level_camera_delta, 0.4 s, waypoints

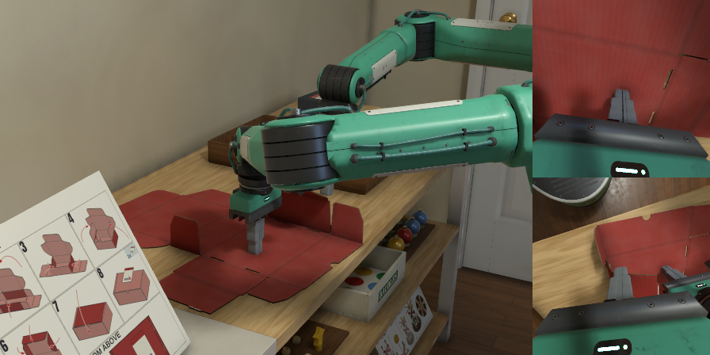R 131 553 1430, -9 99 -13, -55 -16 -82, 0. L -9 649 1359, 0 100 0, -56 0 -83, 0. Base. Camera 664, 1 35 94, 100 -2 0

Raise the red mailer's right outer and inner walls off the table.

R504552476511500492500 L498483476500500500505 B500500500
